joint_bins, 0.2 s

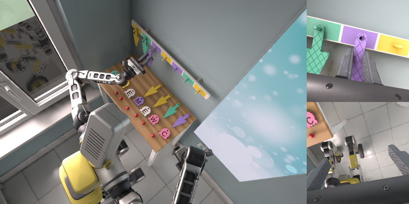R joints -11 141 47 94 144 -105 39, 330 -233 287, 0 0 -100, 0 -100 0, 110. L joints 58 79 -47 127 -11 -51 88, 525 348 275, 94 12 31, 12 -99 0, 18. Torso joints 158. Base. Camera 98 -226 1178, 29 32 -90, 84 -54 8

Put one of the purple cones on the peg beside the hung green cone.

128 128 128 128 128 128 128 255 129 125 128 124 128 130 126 0 128 128 128 128
